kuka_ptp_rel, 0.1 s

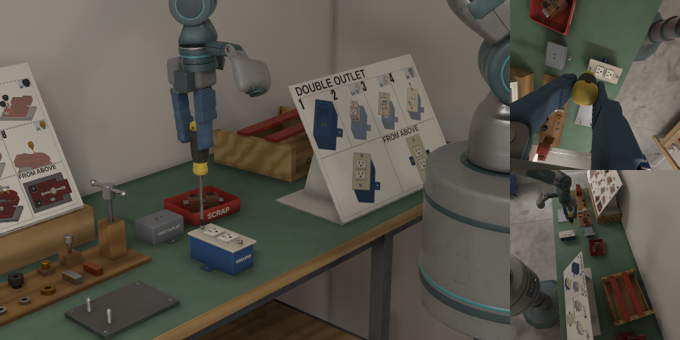R joints -44 31 100 1 50 -53, 417 385 1087, -3 -1 -100, -99 -12 4, 31. Torso joints 304. Base. Camera -756 1248 1555, 72 -60 -34, -65 -76 -1

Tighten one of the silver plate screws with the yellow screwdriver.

PTP_REL {A1 -0.06, A2 -0.05, A3 0.08, A4 0.37, A5 -0.26, A6 10.91}
GRIP(0.2)
